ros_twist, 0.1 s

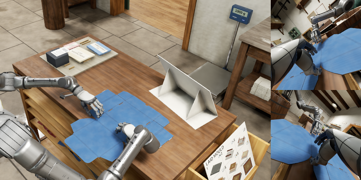R 602 -248 37, 7 47 -88, 14 87 47, 63, tips 12 13 134, 25 91 135, 6 92 135, -11 92 131. L 607 -12 37, 7 -46 -88, -15 87 -47, 62, tips 12 -13 134, 25 -91 135, 6 -92 135, -11 -92 131. Base. Camera -127 -976 1189, 58 52 -63, 69 -72 5

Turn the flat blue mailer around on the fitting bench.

right_twist: {linear: {x: -0.009, y: 0.002, z: -0.023}, angular: {x: 0.00, y: 0.00, z: 0.00}}
right_gripper: {position: 0.065}
right_thumb: {thumb_x: 0.000, thumb_y: 0.000, thumb_z: 0.000}
right_index: {index_x: 0.000, index_y: 0.000, index_z: 0.000}
right_middle: {middle_x: 0.000, middle_y: 0.000, middle_z: 0.000}
right_ring: {ring_x: 0.000, ring_y: 0.000, ring_z: 0.000}
left_twist: {linear: {x: -0.005, y: 0.000, z: -0.025}, angular: {x: 0.00, y: 0.00, z: 0.00}}
left_gripper: {position: 0.065}
left_thumb: {thumb_x: 0.000, thumb_y: 0.000, thumb_z: 0.000}
left_index: {index_x: 0.000, index_y: 0.000, index_z: 0.000}
left_middle: {middle_x: 0.000, middle_y: 0.000, middle_z: 0.000}
left_ring: {ring_x: 0.000, ring_y: 0.000, ring_z: 0.000}
cmd_vel: {linear: {x: 0.000, y: 0.000}, angular: {z: 0.00}}
